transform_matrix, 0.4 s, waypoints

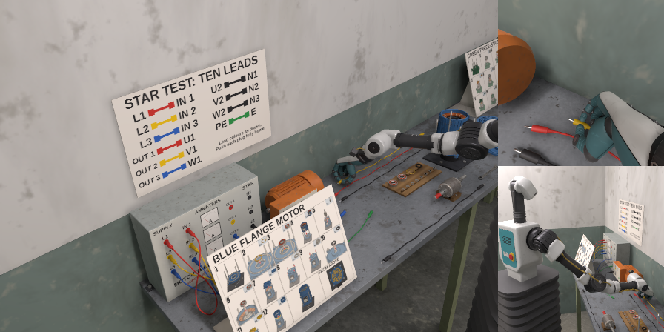R 585 -453 12, 20 24 -95, 78 -63 0, 0, tips 18 36 106, 19 55 108, 7 44 63, -10 41 56, -21 41 51. Base. Camera 474 1017 1004, 26 -81 -52, -96 -25 -9
matrix: 0.598 0.777 0.195 0.585 0.741 -0.629 0.235 -0.453 0.306 0.004 -0.952 0.012; gripper: 0.000; thumb: 0.018 0.036 0.106; index: 0.019 0.055 0.108; middle: 0.007 0.044 0.063; ring: -0.010 0.041 0.056; little: -0.021 0.041 0.051
base: 0.000 0.000 0.000

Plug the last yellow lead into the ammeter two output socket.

matrix: 0.623 0.744 0.243 0.584 0.700 -0.668 0.253 -0.454 0.350 0.013 -0.937 0.082; thumb: 0.018 0.046 0.101; index: 0.021 0.044 0.102; middle: 0.007 0.045 0.062; ring: -0.010 0.043 0.055
